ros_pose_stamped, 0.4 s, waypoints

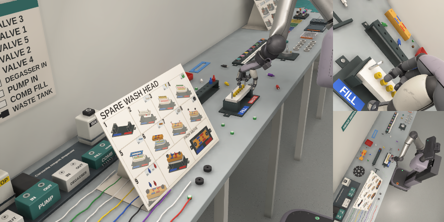R 372 68 109, 0 0 -100, 100 1 0, 23, tips 13 15 104, 13 64 105, 5 37 62, -8 33 56. Base. Camera -110 1369 711, 49 -74 -45, -85 -53 -5
pose: {position: {x: 0.3719, y: 0.0680, z: 0.1090}, orientation: {x: 0.703, y: 0.711, z: 0.001, w: 0.002}}
gripper: {position: 0.0228}
thumb: {thumb_x: 0.0128, thumb_y: 0.0151, thumb_z: 0.1045}
index: {index_x: 0.0130, index_y: 0.0643, index_z: 0.1054}
middle: {middle_x: 0.0052, middle_y: 0.0367, middle_z: 0.0622}
ring: {ring_x: -0.0082, ring_y: 0.0334, ring_z: 0.0559}
base: {forward: 0.0000, left: 0.0000, turn_left: 0.000}

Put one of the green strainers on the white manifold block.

pose: {position: {x: 0.3132, y: 0.1054, z: 0.0598}, orientation: {x: 0.703, y: 0.711, z: 0.001, w: 0.001}}
gripper: {position: 0.0178}
thumb: {thumb_x: 0.0128, thumb_y: 0.0183, thumb_z: 0.1045}
index: {index_x: 0.0130, index_y: 0.0579, index_z: 0.1055}
middle: {middle_x: 0.0051, middle_y: 0.0362, middle_z: 0.0621}
ring: {ring_x: -0.0082, ring_y: 0.0333, ring_z: 0.0549}
